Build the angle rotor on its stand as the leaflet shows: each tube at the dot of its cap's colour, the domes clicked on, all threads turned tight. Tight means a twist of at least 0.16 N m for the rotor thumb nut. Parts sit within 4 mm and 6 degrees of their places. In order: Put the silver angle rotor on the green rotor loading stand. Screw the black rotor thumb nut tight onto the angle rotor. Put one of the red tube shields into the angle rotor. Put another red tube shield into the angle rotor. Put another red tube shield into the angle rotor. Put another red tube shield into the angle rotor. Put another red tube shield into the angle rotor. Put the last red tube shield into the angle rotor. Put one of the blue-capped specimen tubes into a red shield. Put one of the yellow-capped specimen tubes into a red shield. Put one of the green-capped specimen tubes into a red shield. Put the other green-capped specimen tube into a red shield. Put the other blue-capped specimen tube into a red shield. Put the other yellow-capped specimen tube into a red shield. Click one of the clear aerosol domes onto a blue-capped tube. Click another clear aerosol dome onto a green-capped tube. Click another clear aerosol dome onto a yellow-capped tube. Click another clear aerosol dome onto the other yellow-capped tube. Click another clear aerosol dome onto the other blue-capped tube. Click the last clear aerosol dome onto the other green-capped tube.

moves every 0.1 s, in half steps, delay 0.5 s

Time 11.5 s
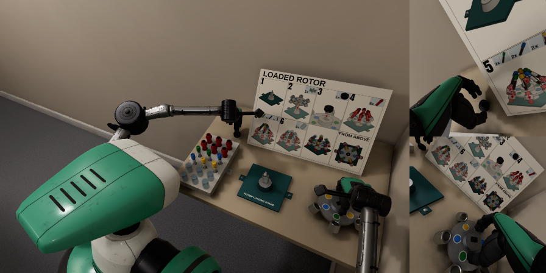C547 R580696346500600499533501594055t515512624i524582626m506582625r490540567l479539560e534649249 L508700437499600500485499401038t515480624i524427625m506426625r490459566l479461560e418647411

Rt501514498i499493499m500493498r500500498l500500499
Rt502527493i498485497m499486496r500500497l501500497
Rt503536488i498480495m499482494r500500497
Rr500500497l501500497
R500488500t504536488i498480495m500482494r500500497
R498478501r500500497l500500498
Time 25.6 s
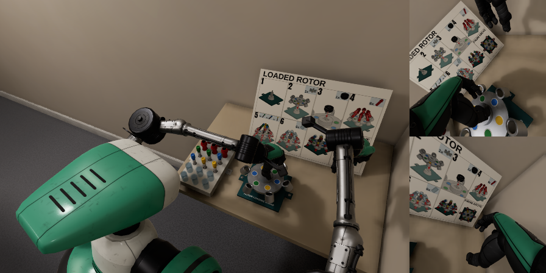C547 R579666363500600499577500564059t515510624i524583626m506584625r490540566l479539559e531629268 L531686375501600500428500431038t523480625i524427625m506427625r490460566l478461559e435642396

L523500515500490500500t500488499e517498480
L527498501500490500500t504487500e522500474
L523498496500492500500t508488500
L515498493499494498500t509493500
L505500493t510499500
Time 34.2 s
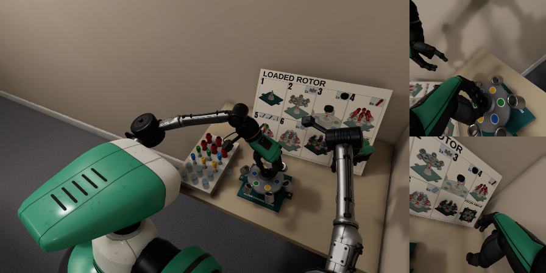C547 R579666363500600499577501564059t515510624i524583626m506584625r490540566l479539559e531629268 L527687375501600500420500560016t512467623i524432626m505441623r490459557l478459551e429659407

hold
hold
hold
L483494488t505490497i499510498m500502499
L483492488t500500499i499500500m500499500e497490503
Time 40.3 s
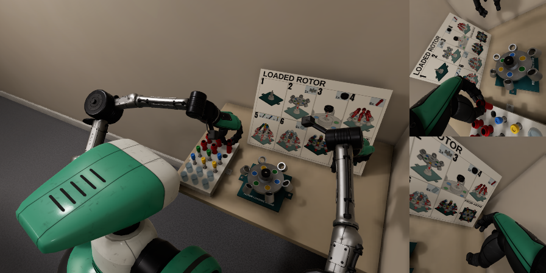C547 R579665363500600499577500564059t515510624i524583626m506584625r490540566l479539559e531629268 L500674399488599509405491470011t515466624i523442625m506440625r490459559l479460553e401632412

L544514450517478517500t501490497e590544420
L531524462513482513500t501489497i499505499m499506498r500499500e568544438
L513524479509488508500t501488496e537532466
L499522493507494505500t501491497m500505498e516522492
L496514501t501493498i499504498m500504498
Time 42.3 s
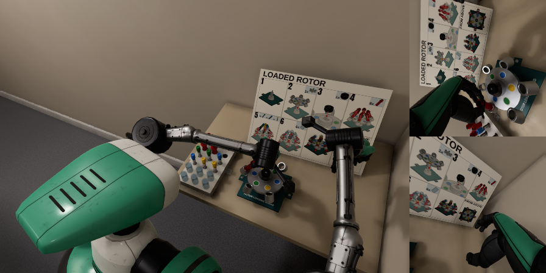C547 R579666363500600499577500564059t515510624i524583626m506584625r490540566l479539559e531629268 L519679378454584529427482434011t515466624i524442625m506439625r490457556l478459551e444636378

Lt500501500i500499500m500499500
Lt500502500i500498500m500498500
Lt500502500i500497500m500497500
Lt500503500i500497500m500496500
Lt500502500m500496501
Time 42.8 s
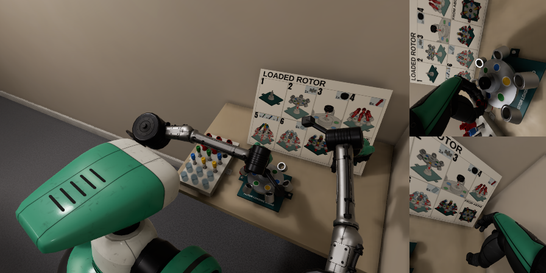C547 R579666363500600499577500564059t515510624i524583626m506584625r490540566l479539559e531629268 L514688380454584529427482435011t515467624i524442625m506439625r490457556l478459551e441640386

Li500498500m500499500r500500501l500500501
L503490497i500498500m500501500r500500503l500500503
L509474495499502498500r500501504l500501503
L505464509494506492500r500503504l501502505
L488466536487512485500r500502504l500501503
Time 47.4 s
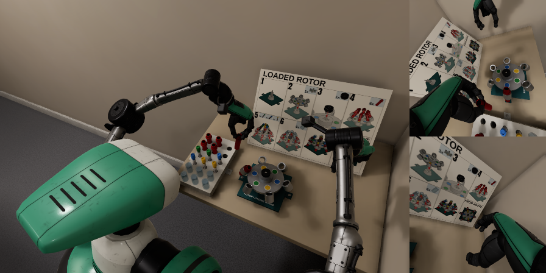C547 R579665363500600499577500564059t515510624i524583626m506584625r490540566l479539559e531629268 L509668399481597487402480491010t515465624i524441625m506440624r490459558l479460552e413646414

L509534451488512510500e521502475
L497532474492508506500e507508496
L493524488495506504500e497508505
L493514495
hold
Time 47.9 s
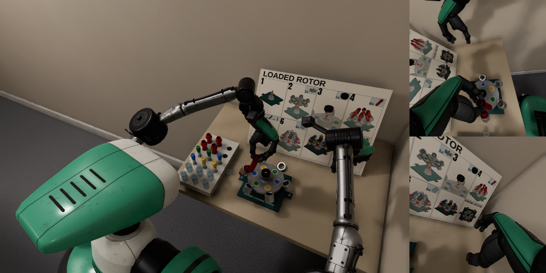C547 R579666363500600499577500564059t515510624i524583626m506584625r490540566l479539559e531629268 L521670375462590478408464513010t515465624i524441625m506440624r490458556l478459551e436644396

hold
hold
hold
L496504498499498498500
L491510495495496497500
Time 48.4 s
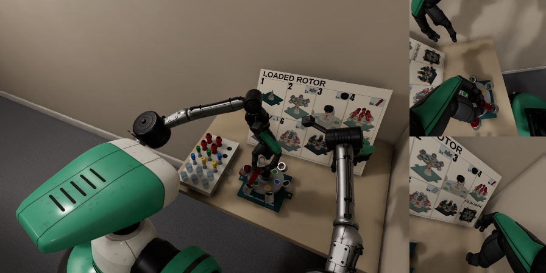C547 R579665363500600499577500564059t515510624i524583626m506584625r490540566l479539559e531629268 L520675370457587475410461521010t515465624i524441625m506440624r490458556l478459551e439645393

L486518493
L486522493
L484530490
L483538488
L480540488
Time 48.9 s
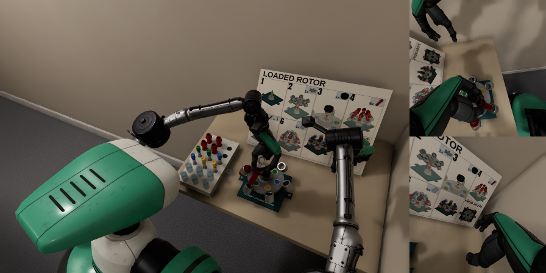C547 R579666363500600499577500564059t515510624i524583626m506584625r490540566l479539559e531629268 L520676370457587474410462520010t515465624i524441625m506440624r490458556l478459551e438645394

L481534490t500491497i498505498m500504498r500499500
L485526492t500497499i499502499m500501499r500499500
L491516495t500501500i500499500m500499500r500501500
Lm500499500r500501500
Lt500501500i500498500m500498500
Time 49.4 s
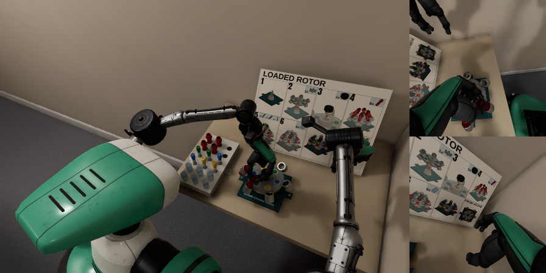C547 R579666363500600499577500564059t515510624i524583626m506584625r490540566l479539559e531629268 L516684367458587473409463520010t515465624i524441625m506440624r490458556l478459551e433649401

Lt500502500i500498500m500497500
Lt500503500i500497500m500497500
Lm500497501
Lm500497501
L507486505502498499500m499497501
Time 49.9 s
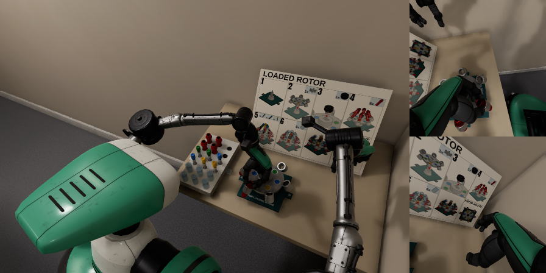C547 R579665363500600499577500564059t515510624i524583626m506584625r490540566l479539559e531629268 L513689366459587473409463520013t515467624i524440626m506438624r490458556l478459551e431652404

L512468514503498497500m499497501e507478489
L498454538508494491500e482468507
L473454567514488486500m500499500e443470535
L446462592517482480500e410478557
L432474596519482479500i500499500m500501500r500501502l500501502e391484560
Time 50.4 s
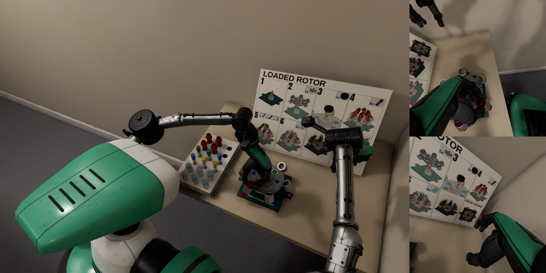C547 R579666363500600499577500564059t515510624i524583626m506584625r490540566l479539559e531629268 L513689366458587473409463520019t515470624i524436626m506436624r490458556l478459551e431652404

L426484595521484478500t500501500m501502500r500501506l500502505e384494555
L425492591521484478500l500501504e384500545
L424502590519484479500e382510536
L424508590519482479500r500500502l501500502e381514526
L430518582519484482500i499500500r500500502e392520517
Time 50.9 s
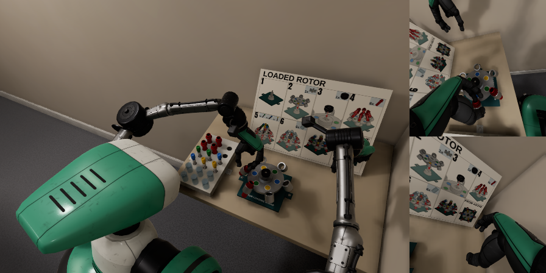C547 R579666363500600499577500564059t515510624i524583626m506584625r490540566l479539559e531629268 L508680380470593478404472508020t515470624i524436626m505433625r490458556l478459551e422646409

L440528568517486483500r500500502l500500502e404526510
L461534543511490488500r500500502l500500502e433522504
L479536522508494494500r500500502
L494526505l500500501
Ll500500501
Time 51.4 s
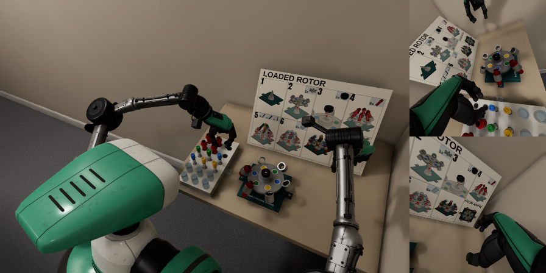C547 R579665363500600499577500564059t515510624i524583626m506584625r490540566l479539559e531629268 L490680403492599492401491491021t515471624i524435626m506435625r490459563l479460556e392647420

L502502499500500500500
L500500500
hold
hold
hold
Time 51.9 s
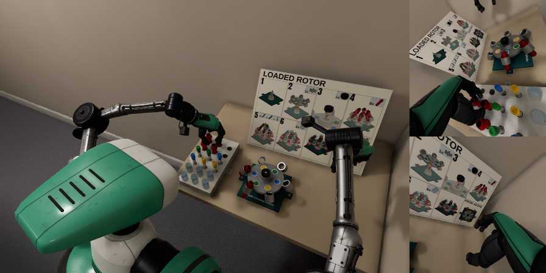C547 R579665363500600499577500564059t515510624i524583626m506584625r490540566l479539559e531629268 L483687412499600500401499484021t515471624i523435626m506435625r490459566l478460559e377652421

L500504500
L502510499
L500516500
L500518500t500498500i500503500m500502500
L500516500t500496500i500505500m500504500
L500512500t500496500i500506500m500504500
Lt500496500i500506500m500504500
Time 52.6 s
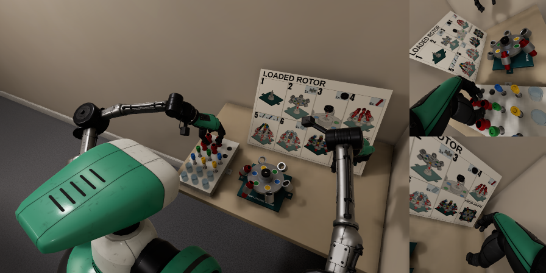C547 R579666363500600499577500564059t515510624i524583626m506584625r490540566l479539559e531629268 L483687412499600500401499484021t515471624i523435626m506435625r490459566l478460559e377652421

Lt500501500i500501499m500505500
Lt500499500i500502499m500501500
L499498498t501493498i499504499m500501499r500500499
L499488498t501488497i499505499m500501499r500500497l501500497
L499474498t501490497m500503499
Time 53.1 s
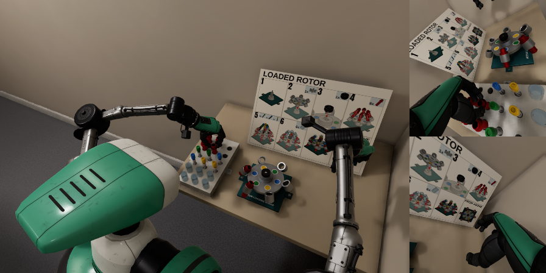C547 R579666363500600499577500564059t515510624i524583626m506584625r490540566l479539559e531629268 L483691412499600499401499484014t515468624i523439626m506439625r490459566l478460559e377654422

L500456500i499506498m500504498r500500497
L500442497499502498500r500500497l501500498
L509424492493508498500t501491497l501499498e515474496
L522412482486514496500r500500497l500500498e527472495
L543412467481516495500l500500498e556474495
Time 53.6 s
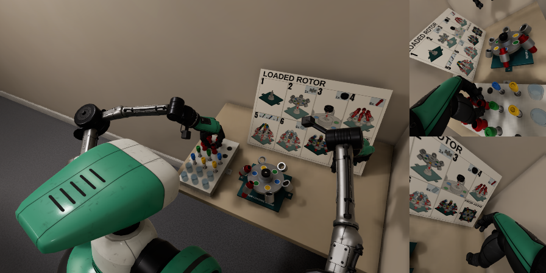C547 R579666363500600499577500564059t515510624i524583626m506584625r490540566l479539559e531629268 L483691412499600499401499484012t515467624i524441626m506440625r490459564l478460558e377654422

L562426449478518495500r500499497l500500498e570478494
L575446437478520495500
L582460429478520495500t502490497i499506498m499505498l500499498
L584478425476520494500t502489497i499507498r499499498
L584490422478518492500t502488497l500499499
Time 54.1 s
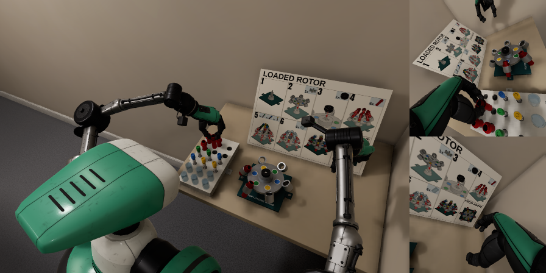C547 R579665363500600499577500564059t515510624i524583626m506584625r490540566l479539559e531629268 L485675410501600495401500489011t515467624i524441626m506440625r490459560l479460554e380649421

L583506421478518492500m500505498r499499499e579516479
L580516421478518495500e575520474
L573532421478518495500m500506498e570534475
L562542425479518494500e562544477
L543550439482514494500e543546485
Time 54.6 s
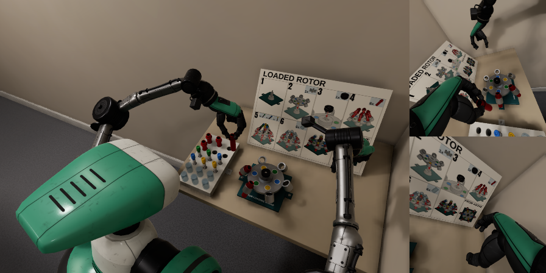C547 R579665363500600499577500564059t515510624i524583626m506584625r490540566l479539559e531629268 L504662394502597476400503506010t515466624i524442626m506441625r490458557l479459551e401646418

L524546454485512494500e523540494
L510540468489508496500
L503532479
hold
L500504497499500498500
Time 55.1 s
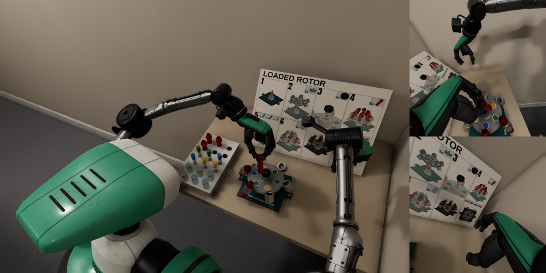C547 R579666363500600499577500564059t515510624i524583626m506584625r490540566l479539559e531629268 L523667374501591458403510520010t515466624i524442626m506441625r490458556l478459551e420652412

hold
hold
hold
L499502498496500498500
L499504496490498498500
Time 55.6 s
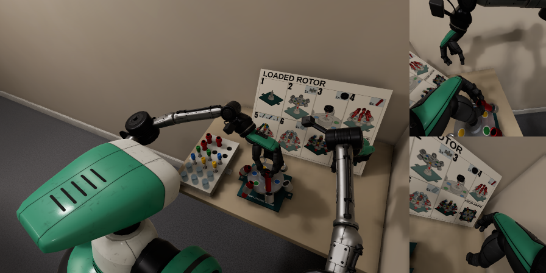C547 R579666363500600499577500564059t515510624i524583626m506584625r490540566l479539559e531629268 L526676366500587451404514525010t515466624i524442626m506441625r490458556l478459551e424659411

L499512493t500488496i498507497r500499500
L500520487
L500532482
L499540477
L499540477
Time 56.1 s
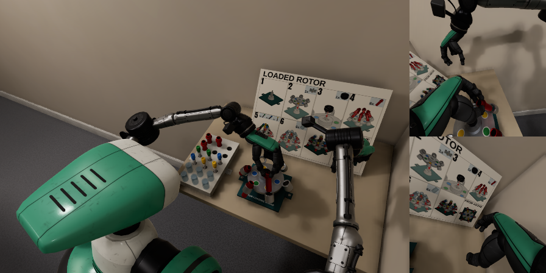C547 R579666363500600499577500564059t515510624i524583626m506584625r490540566l479539559e531629268 L526677365501586449404516525010t515466624i524442626m506441625r490458556l478459551e423660411

L499538477t501491498i499505499m500504498
L500528484t500497499i500502499m500502499
L500518487t500501500i500499500m500499500
Lt500501500m500499500
Lt500501500i500498500m500498500
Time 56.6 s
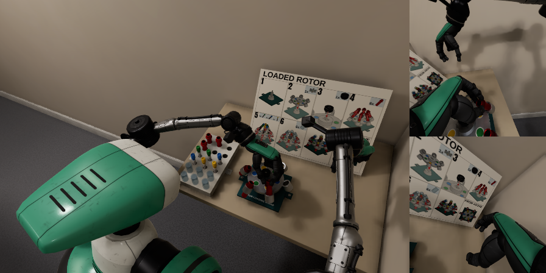C547 R579666363500600499577500564059t515510624i524583626m506584625r490540566l479539559e531629268 L526684361502585447404517524010t514466624i524442625m506441625r490457556l478459551e423665412

Lt500502500i500498500m500497500
Lt500503500i500497500m500496500
hold
Lt501501500i500497500r500500503l501502502
L499486508r500502506l500502505
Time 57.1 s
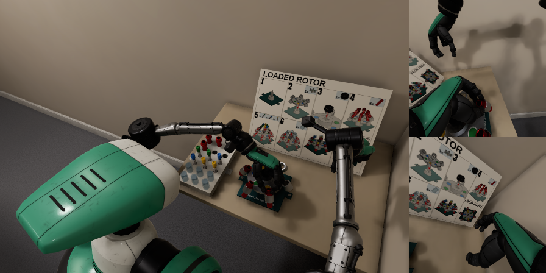C547 R579665363500600499577500564059t515510624i524583626m506584625r490540566l479539559e531629268 L526689358502585447404517524013t514468624i524441625m506439625r490457556l478459551e423668412

L497470518i500498500r500501503l501502505e497478503
L488452539507494502500m501500500r500502505l500500502e484460508
L475444557517486504500r500501504l500500502
L460446574521482506500r500502503
L450458583522480508500r500500502
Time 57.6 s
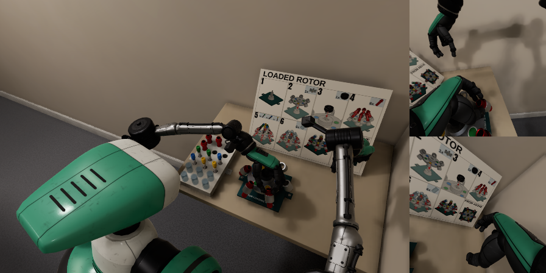C547 R579666363500600499577500564059t515510624i524583626m506584625r490540566l479539559e531629268 L526689358502585447404517524020t514471624i524437625m506435625r490457558l479460552e423668412

L445470590522480508500r500500502l501500502e437458521
L440476591524480506500e433462519
L438484591524480506500e430466516
L436490589523480509500l500500501
L435496591523478509500
